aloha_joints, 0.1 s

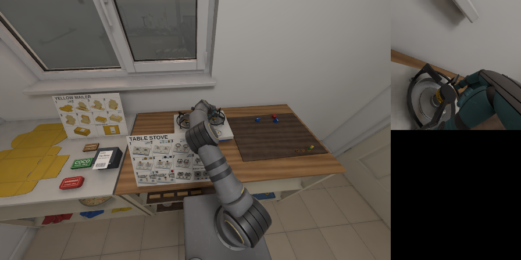R joints -32 57 -42 72 -9 29 64, 669 -23 150, 13 -12 -98, 73 -66 18, 55, tips 12 -3 105, 16 82 106, 4 46 91. Torso joints 585. Base. Head -6 49. Camera 18 151 754, 66 -7 -75, -10 -100 0
[-0.557, 1.000, -0.729, 1.262, -0.156, 0.513, 1.121, 0.68, 0.012, -0.003, 0.105, 0.016, 0.082, 0.106, 0.004, 0.046, 0.091, 0.585, 0.000, 0.000, 0.000, -0.099, 0.851]

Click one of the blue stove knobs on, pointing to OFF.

[-0.557, 1.000, -0.729, 1.262, -0.156, 0.513, 1.121, 1.00, 0.012, -0.011, 0.104, 0.020, 0.089, 0.105, 0.005, 0.087, 0.105, 0.585, 0.000, 0.000, 0.000, -0.100, 0.850]
